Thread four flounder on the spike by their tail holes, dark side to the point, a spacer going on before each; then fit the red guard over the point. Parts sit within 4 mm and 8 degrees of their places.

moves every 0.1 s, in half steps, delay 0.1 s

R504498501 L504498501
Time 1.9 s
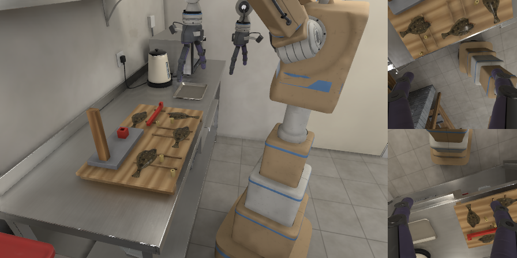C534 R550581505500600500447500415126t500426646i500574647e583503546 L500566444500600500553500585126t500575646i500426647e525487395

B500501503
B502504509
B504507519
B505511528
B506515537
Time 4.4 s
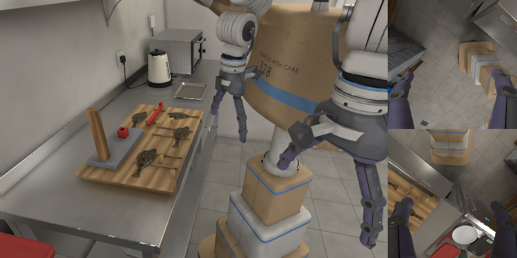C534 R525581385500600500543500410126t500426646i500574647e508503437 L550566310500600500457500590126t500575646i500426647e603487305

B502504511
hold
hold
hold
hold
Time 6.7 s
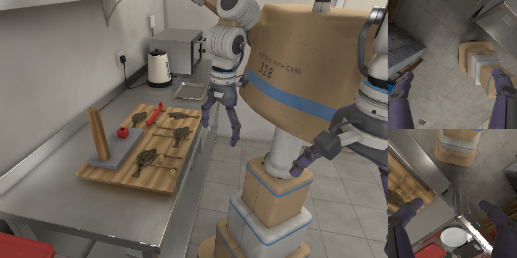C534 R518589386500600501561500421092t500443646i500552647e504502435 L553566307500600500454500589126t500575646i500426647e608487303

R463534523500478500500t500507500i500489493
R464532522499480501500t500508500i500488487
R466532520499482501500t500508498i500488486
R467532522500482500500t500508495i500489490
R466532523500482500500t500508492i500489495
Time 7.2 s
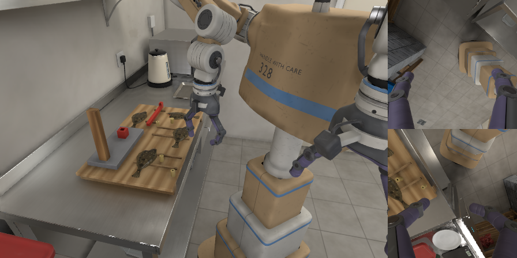C534 R508598391500600500575500434061t500455645i500532633e497506440 L553566307500600500454500589126t500575646i500426647e608487303

R464532522499482501500t500509489i500490499
R464534522499482501500t500511488i500495499
R467536522500482500500t500510492i500495500
R467534522500484500500t500508496
R468534520499484501500t500506499
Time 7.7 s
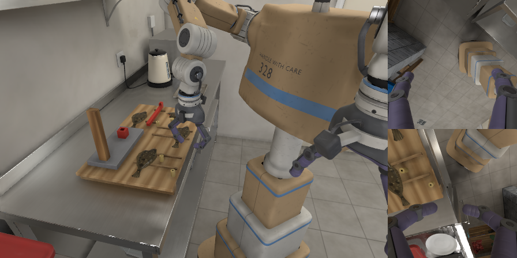C534 R499607395501600500585500447037t500469631i500523630e492511443 L553566308500600500454500589126t500575646i500426647e608487303

R466536520499482501500t500505499
R467538519500480500500t500506500
R468538520500480500500t500507498i500495497
R473536518499480501500t500503500i500499500
R474538517499480501500t500504498i500491496
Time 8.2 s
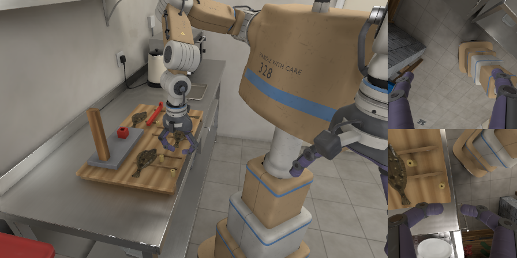C534 R490618399501600500593499462025t500478630i500520630e488518446 L553566307500600500454500589126t500575646i500426647e608487303

R478538515499482501500t500498501i500501501
R482536514500486500500t500499501i500503501
R485534511500488500500i500505502
R490530508e492534503
R493524507499496501500e492532506
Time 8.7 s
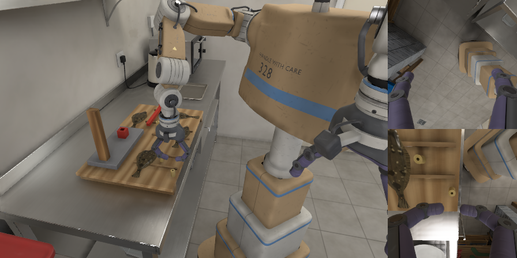C534 R484629403501600500597500478024t500479630i500519630e486524446 L553566307500600500454500589126t500575646i500426647e608487303

R496516507
R500508503
hold
hold
hold
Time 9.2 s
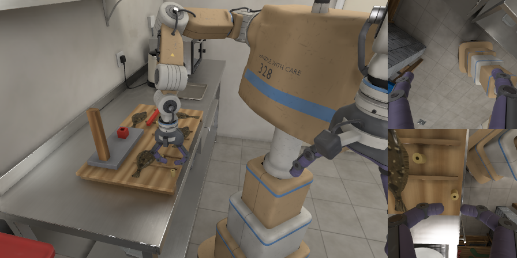C534 R483633403500600500598500479024t500479630i500520630e485529447 L553566307500600500454500589126t500575646i500426647e608488303

hold
hold
R502496507
hold
R502496504
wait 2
R503506503
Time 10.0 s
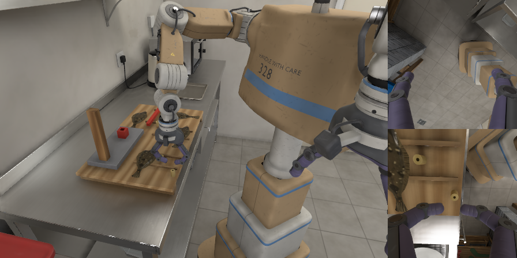C534 R483633403500600500598500479024t500479630i500520630e484529447 L553566307500600500454500589126t500575646i500426647e608488303

R506516503
R507526504
R507534504
R503536503
R503534503t500502499
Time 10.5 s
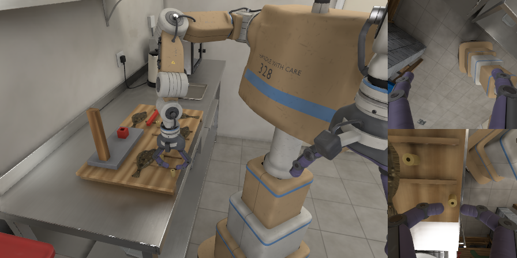C534 R484640403500600500598500479024t500479630i500520630e485533446 L553566307500600500454500589126t500575646i500426647e608488303

R503526503t500504499i500497499
R503516503t500502500i500500501
Rt500502499i500497499
R500500503t500499501i500500501
hold
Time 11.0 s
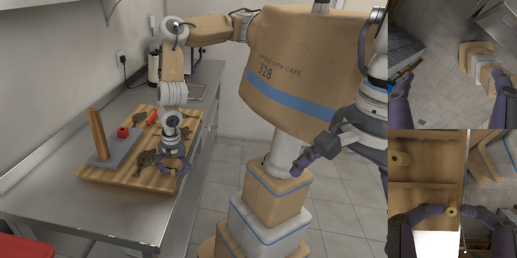C534 R484645403500600500598500479019t500482629i500518630e485538445 L553566307500600500454500589126t500575646i500426647e608488303

Rt500503501i500496501
Rt500505500i500495500
Ri500495500
Rt500504500i500494500
Rt500499499i500498499
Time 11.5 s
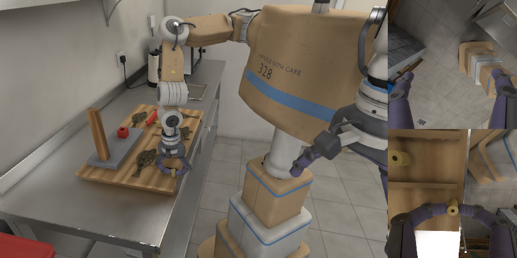C534 R484645403500600500598500479012t500486630i500515631e485538445 L553566307500600500454500589126t500575646i500426647e608488303

Rt500501498i500495497
R502498504500502500500t500502497i500494495
Ri500495497
Rt500504499i500495498
R500496503
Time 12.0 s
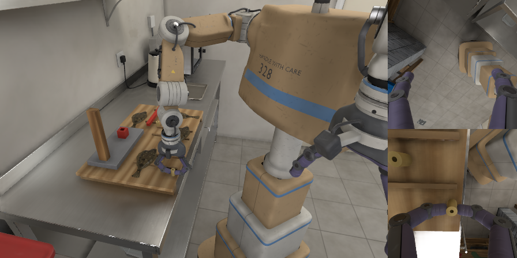C534 R484645403500600500598500478011t500485629i500513630e485538445 L553566307500600500454500589126t500575646i500426647e608488303

hold
Ri500494498
hold
R503494503
R503490503
R497478506496498502500
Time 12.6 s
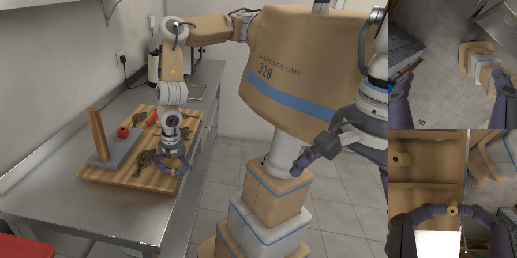C534 R484645403500600500598500478011t500486630i500513631e485538445 L553566307500600500454500589126t500575646i500426647e608488303

R492462512486498504500
R479448524473500506500
R462438539458500508500e451480650
R446434554444498511500e460498700
R431434570434500513500e488516734
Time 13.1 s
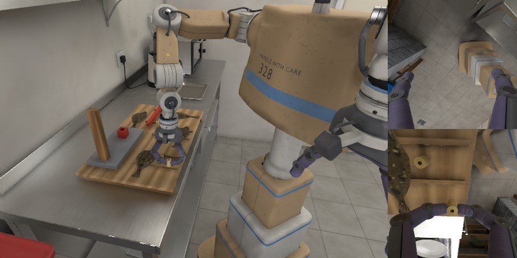C534 R480634407496598482598500479011t500486630i500513631e478532464 L553566307500600500454500589126t500575646i500426647e608487303

R421438579431500514500
R415444585431500514500e564550716 Le493500499
R414450590433500515500
R414450592436502515500
R416450594434502516500
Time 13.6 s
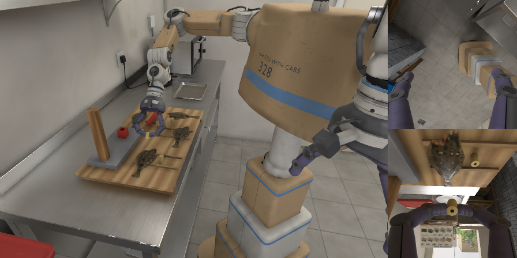C534 R458618426486570430598499479010t500486630i500513631e486540520 L553566308500600500454500589126t500575646i500426647e608487303

R419450594431500516500
R424450596434500516500
R434448594440500516500
R449452583451498513500
R465458566465498509500
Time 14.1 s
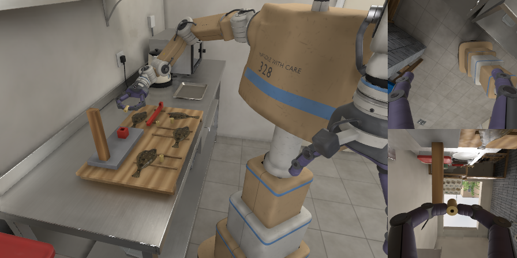C534 R438605447479523405598499478010t500486630i500513631e496552529 L553566308500600500454500589126t500575646i500426647e608487303

R477470547479500505500
R487480526
R495488512
R500492503497500500500
hold
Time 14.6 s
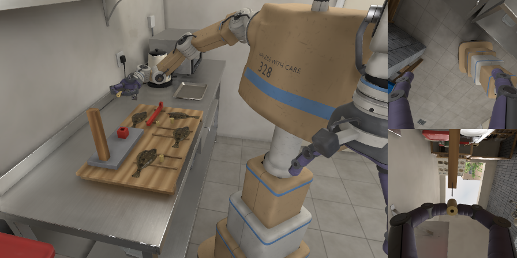C534 R429595461479501402598500479010t500486630i500513631e497565524 L553566308500600500454500589126t500575646i500426647e608487303

hold
hold
hold
hold
R507496495
R507496493
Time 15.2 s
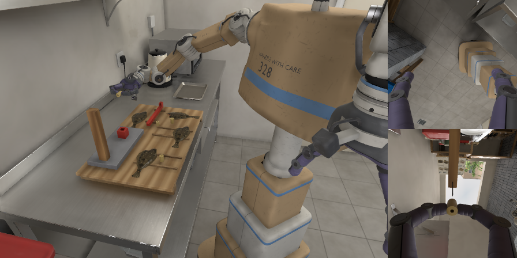C534 R429595461479500402598500479010t500486630i500513631e497566524 L553566308500600500454500589126t500575646i500426647e608487303

hold
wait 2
R503496497
R502496491
R501496484
R497494479
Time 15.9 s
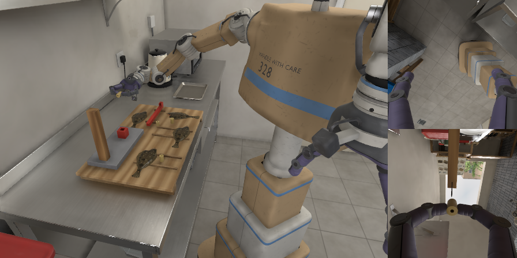C534 R429595459479500402598500479010t500486630i500513631e496565524 L553566308500600500454500589126t500575646i500426647e608487303

R496496478
R497496479
R497496479
R497496476
R495496466
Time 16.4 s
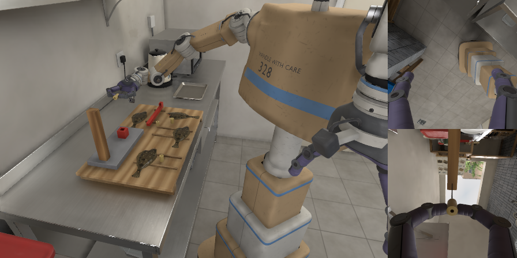C534 R428595454479500402598500479010t500486630i500513631e495564522 L553566308500600500454500589126t500575646i500426647e608487303

R495496455
R491496444
R490496437
R490496440
R492496447
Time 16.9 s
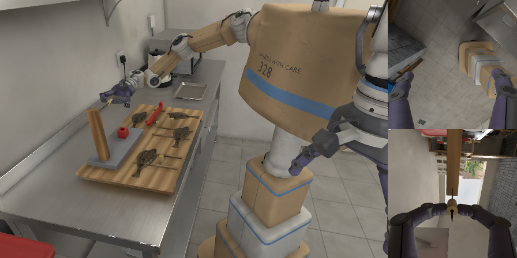C534 R425595441479499402598500479010t500486630i500513631e491564517 L553566308500600500454500589126t500575646i500426647e608487303

R495496466
R500496482t500502499i500495498
R503498494t500501499i500498499
Rt500499500i500501500
Rt500497500i500503500
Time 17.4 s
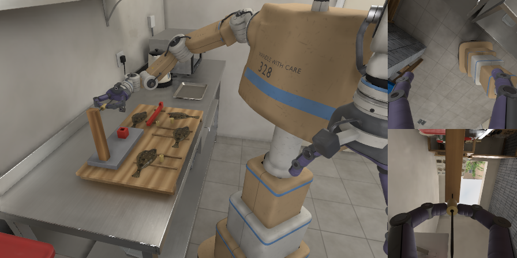C534 R423595433479500402598500479011t500485630i500513631e488564512 L553566308500600500454500589126t500575646i500426647e608487303

Rt500495500i500505500
Rt500493500i500507500
Rt500496500i500505500
Rt500499500
hold
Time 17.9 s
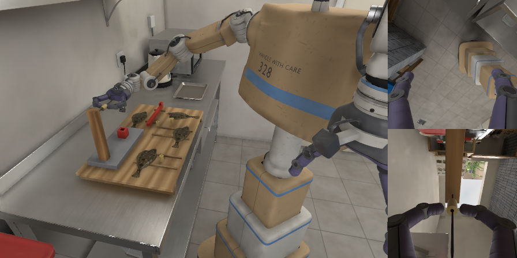C534 R423595433479500402598500479023t500479630i500519631e488564512 L553566308500600500454500589126t500575646i500426647e608487303

hold
hold
hold
hold
R504496501
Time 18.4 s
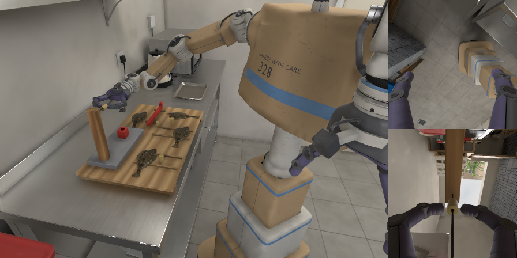C534 R423595433479500402598500479024t500479630i500520631e488564512 L553566308500600500454500589126t500575646i500426647e608487303

hold
R505496507
R505496515
R510496533
R516494554e510500519
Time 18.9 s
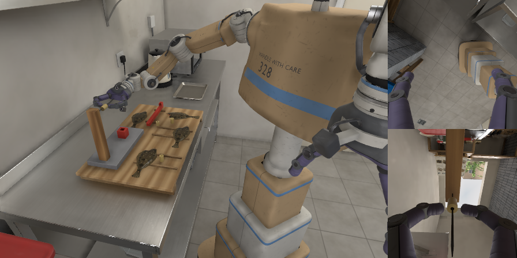C534 R423595434479500402598500479024t500479630i500520631e489564513 L553566308500600500454500589126t500575646i500426647e608487303

R524498570
R531502582
R542512573506500500500
R553526545517500496500
R556536510531500493500
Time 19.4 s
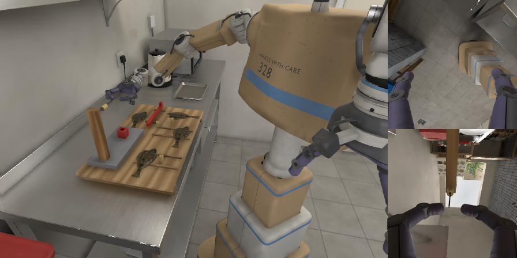C534 R430597453478502402598500478024t500479630i500520631e494562523 L553566308500600500454500589126t500575646i500426647e608487303

R555544474545500489500e512416543
R558550447557500487500
R559554419571498483500
R554556398582496480500
R546558386588496480500
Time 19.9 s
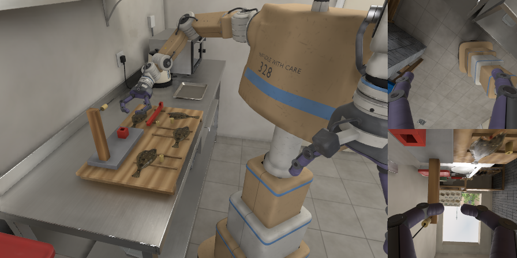C534 R444611445480544413597499477024t500479630i500520631e496544532 L553566308500600500454500589126t500575646i500426647e608487303

R534556385585498483500e396450320 Le499500501
R521554390581500484500e412464275
R513552396577500486500e450496248
R518548411567502485500e493520257
R519542434553502486500e531526283
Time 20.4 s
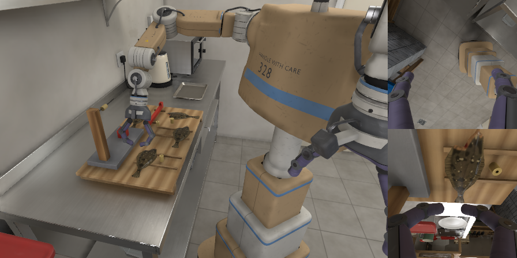C534 R451627419491591460598501480024t500480630i500520631e476536485 L553566308500600500454500589126t500575646i500426647e608487303

R515534457541502491500e548532318
R510524471528502496500
R506514484515502498500
hold
hold
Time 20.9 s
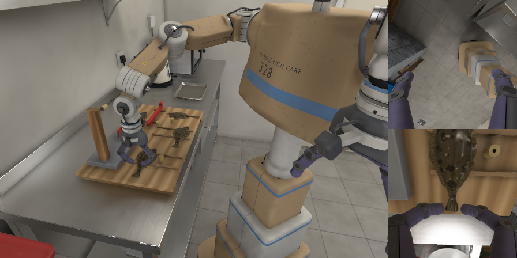C534 R454637405500600500598500479024t500480630i500520631e486542445 L553566307500600500454500589126t500575646i500426647e608487303

hold
hold
hold
hold
R505500507
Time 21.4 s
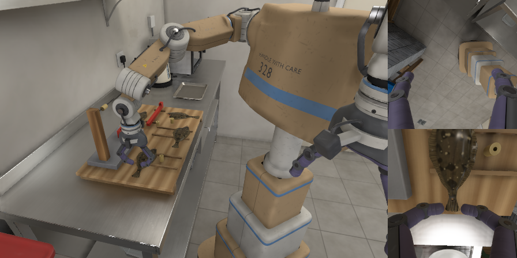C534 R454637405500600500598500478024t500480630i500520631e486543444 L553566307500600500454500589126t500575646i500426647e608487303

R503500508
hold
hold
hold
R504506504
R504516504
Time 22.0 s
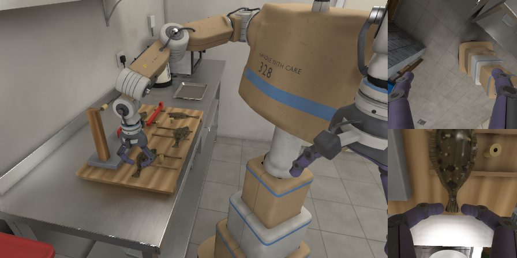C534 R454637406500600500598500478024t500480630i500520631e486543444 L553566307500600500454500589126t500575646i500426647e608487303

R504526504500498500500
R503530503t500501500i500499500
R503526503t500504499i500496498
R503516505t500501500i500499500
R504504504t500502499i500497498
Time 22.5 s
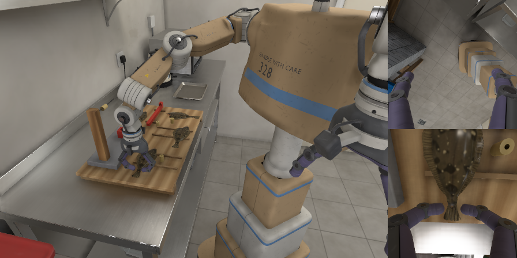C534 R454644406500600500598500479022t500481630i500519631e489549441 L553566307500600500454500589126t500575646i500426647e608487303

R503500505t500499500i500500501
hold
Rt500504501i500496501
Ri500495500
Ri500495500
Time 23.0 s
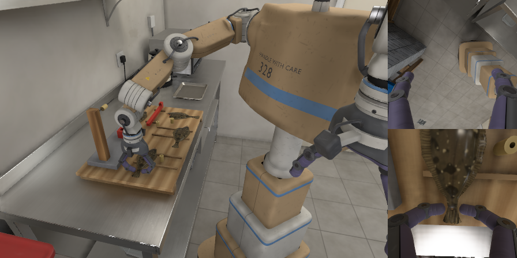C534 R454645405500600500598500479020t500481630i500518631e489550441 L553566307500600500454500589126t500575646i500426647e608487303

Rt500504500i500495500
Rt500500499i500498499
Rt500501498i500495497
hold
Rt500504498i500495498
